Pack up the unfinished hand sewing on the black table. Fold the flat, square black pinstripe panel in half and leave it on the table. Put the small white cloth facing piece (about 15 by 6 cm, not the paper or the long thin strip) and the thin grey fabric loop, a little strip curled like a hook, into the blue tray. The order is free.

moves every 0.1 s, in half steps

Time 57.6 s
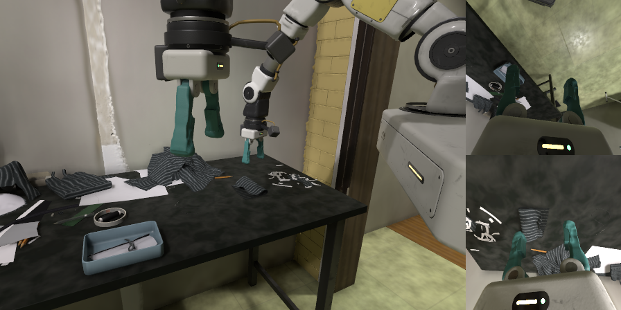C518 R513567447500600500434500425060e549454413 L487521324500600500469500405072e548426300

hold
R501510507500504500494
R500524518500508500481
R500544534500514500500
R500558543500520500466
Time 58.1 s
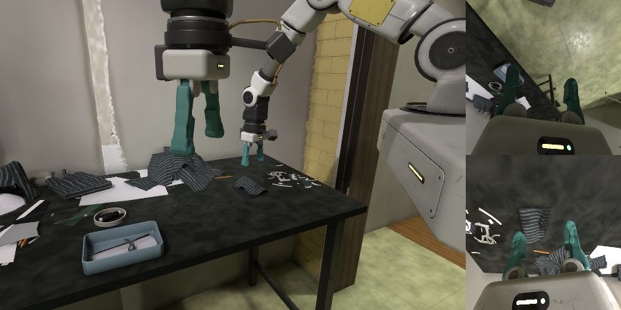C518 R513572450500600499430500428057e548459416 L487521324500600500469500405072e548426300

R501568550501524502500
R499570551501524502477
R499566548501524502500
R498560541501522502500
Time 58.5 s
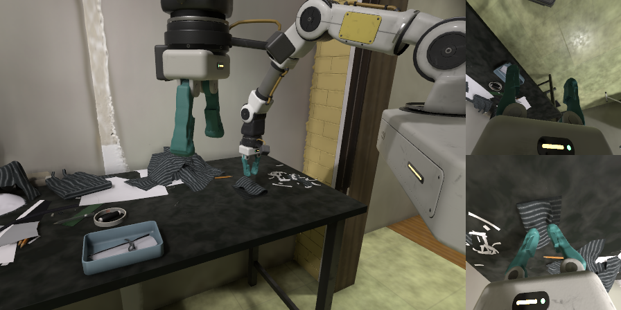C518 R512586460500600499420499440013e546474422 L487521324500600500469500405072e548426300

R498550528503514500500
R495540512503506500500
R492534499
R491528492
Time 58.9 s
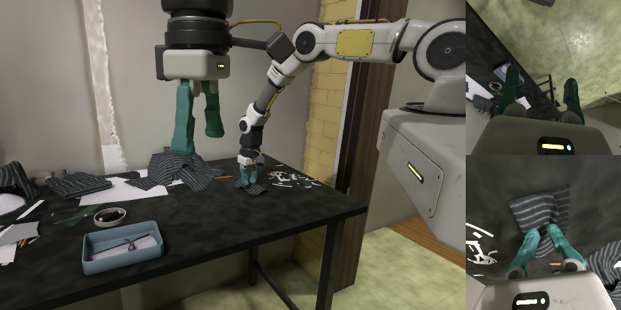C518 R511595464500600500416500446013e545484423 L487521324500600500469500405072e548426300

R491520492
R491516492
R489512491500502500497
R491512489500502500496
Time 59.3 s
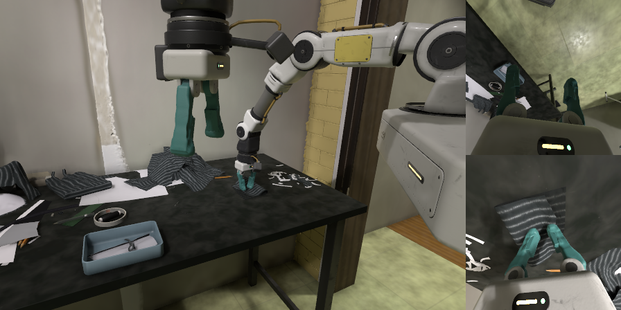C518 R509599463500600500416500446013e544489423 L487521324500600500469500405072e548426300

R492510494500500500508
R496508495
hold
hold
